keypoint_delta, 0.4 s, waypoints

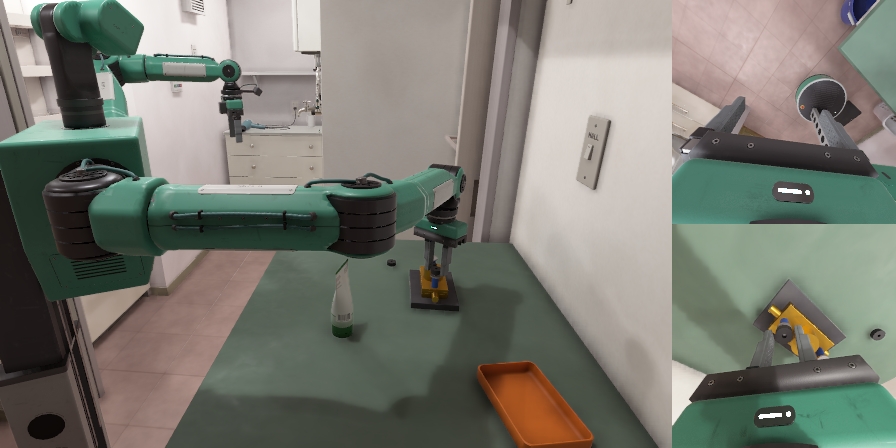R 233 447 877, 0 100 0, -69 0 72, 31. L -343 227 1434, 0 100 0, 38 0 -92, 110. Base. Camera 1546, 0 36 93, 100 1 0

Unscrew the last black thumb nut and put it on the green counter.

R500500500464500486536500514 L500500499500500501500500501 B500500500
